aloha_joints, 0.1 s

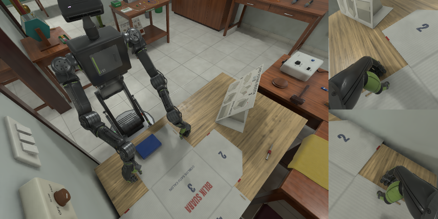R joints 45 9 -28 54 5 -82 107, 632 -215 22, 23 34 -91, 13 -94 -32, 25, tips 15 27 124, 21 67 125, 4 66 125, -12 65 120, -27 70 109. L joints 45 3 -30 53 0 -87 116, 619 160 20, 24 -32 -92, -5 -95 31, 25, tips 15 -26 125, 21 -68 125, 4 -65 124, -12 -65 120, -27 -70 109. Torso joints 447. Base. Camera 912 -191 939, -49 34 -80, 62 78 -5
[0.787, 0.044, -0.525, 0.917, 0.004, -1.525, 2.020, 0.26, 0.015, -0.026, 0.125, 0.021, -0.068, 0.125, 0.004, -0.065, 0.124, -0.012, -0.065, 0.120, -0.027, -0.070, 0.109, 0.782, 0.159, -0.497, 0.937, 0.084, -1.437, 1.873, 0.26, 0.015, 0.027, 0.124, 0.021, 0.067, 0.125, 0.004, 0.066, 0.125, -0.012, 0.065, 0.120, -0.027, 0.070, 0.109, 0.447, 0.000, 0.000, 0.000]

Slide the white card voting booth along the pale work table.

[0.782, 0.038, -0.524, 0.896, 0.008, -1.503, 2.027, 0.28, 0.015, -0.026, 0.125, 0.021, -0.068, 0.125, 0.004, -0.070, 0.126, -0.013, -0.071, 0.123, -0.027, -0.070, 0.109, 0.781, 0.152, -0.498, 0.919, 0.086, -1.424, 1.876, 0.27, 0.015, 0.027, 0.124, 0.021, 0.067, 0.126, 0.003, 0.068, 0.126, -0.013, 0.071, 0.122, -0.027, 0.070, 0.109, 0.447, 0.000, 0.000, 0.000]
